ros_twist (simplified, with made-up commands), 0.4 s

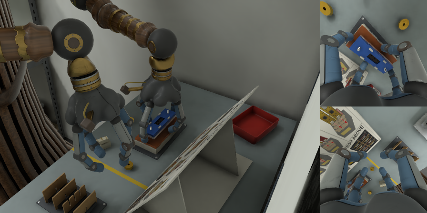R 255 -480 965, 18 -23 -96, -61 74 -29, 59, tips 0 -40 179, 39 0 179, 0 39 179, -40 0 179. L 426 -259 856, 0 0 -100, -71 71 0, 65, tips 0 42 179, 87 0 179, 0 -42 179, -87 0 179. Base. Camera 246 -990 1485, 19 78 -60, 97 -22 2

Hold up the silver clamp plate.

right_twist: {linear: {x: 0.000, y: 0.000, z: 0.000}, angular: {x: 0.00, y: 0.00, z: 0.00}}
right_gripper: {position: 0.060}
right_thumb: {thumb_x: 0.000, thumb_y: 0.000, thumb_z: 0.000}
right_index: {index_x: 0.000, index_y: 0.000, index_z: 0.000}
right_middle: {middle_x: 0.000, middle_y: 0.000, middle_z: 0.000}
right_ring: {ring_x: 0.000, ring_y: 0.000, ring_z: 0.000}
left_twist: {linear: {x: 0.000, y: 0.000, z: 0.000}, angular: {x: 0.00, y: 0.00, z: 0.00}}
left_gripper: {position: 0.036}
left_thumb: {thumb_x: 0.000, thumb_y: -0.040, thumb_z: 0.000}
left_index: {index_x: -0.034, index_y: 0.000, index_z: 0.001}
left_middle: {middle_x: 0.000, middle_y: 0.037, middle_z: 0.001}
left_ring: {ring_x: 0.034, ring_y: 0.000, ring_z: 0.001}
cmd_vel: {linear: {x: 0.000, y: 0.000}, angular: {z: 0.000}}
